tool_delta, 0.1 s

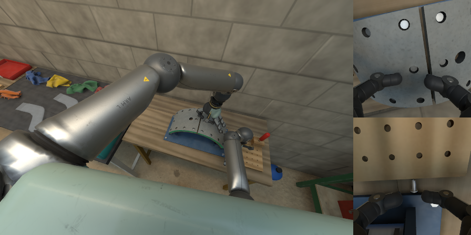R 345 819 291, 2 100 1, -28 2 -96, 23, tips 0 -21 129, 23 102 129, 0 19 131, -23 103 129. L 168 628 401, -11 99 2, -83 -11 54, 27, tips 0 25 129, 23 -100 131, 0 -20 131, -23 -101 130. Base. Head 10 56. Camera 1647, 0 83 56, 100 0 0

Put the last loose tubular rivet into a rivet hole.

R500500500500500500501t500500500m500500500r500500500 L501500474500500500495t500496500i500499499m500502500r500499499 B500500500
